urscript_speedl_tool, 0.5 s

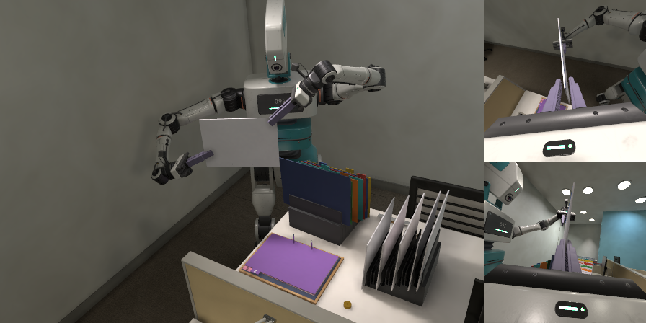R -209 755 1409, 89 -43 -15, -17 -1 -99, 3. L 46 621 1367, -73 67 12, 16 0 99, 20. Base. Camera 1891, -5 50 87, 99 11 0

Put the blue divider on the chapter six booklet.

speedl(in_tool([-0.029, 0.014, 0.005, -0.09, 0.03, 0.10]), a=5) # right
rq_move(255) # right
speedl(in_tool([-0.046, 0.002, -0.106, 0.00, -0.12, 0.02]), a=5) # left
rq_move(215) # left
set_base([0.000, 0.000, 0.000])
